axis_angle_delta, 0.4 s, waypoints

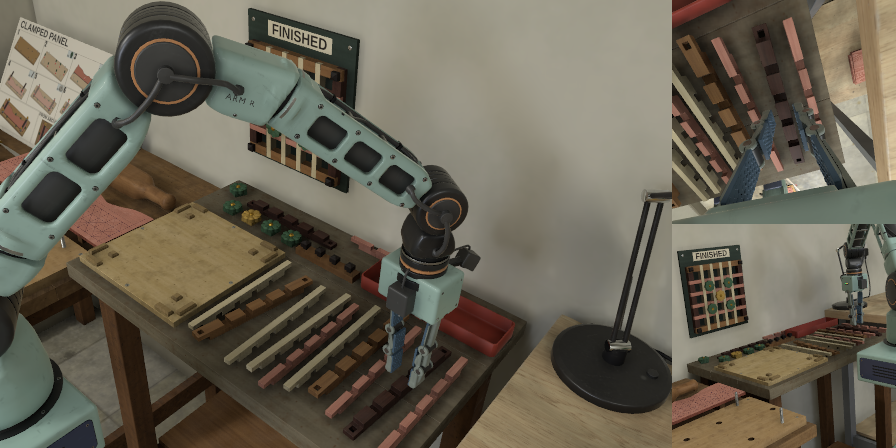R 451 -334 56, -1 0 -100, -9 -100 0, 30. Base. Camera -151 -636 725, 67 50 -55, 62 -78 5

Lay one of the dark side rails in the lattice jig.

position: -0.1 0.2 -3.1; rotation: 0.01 -0.81 0.58 0.9
base: 0.0 0.0 0.0
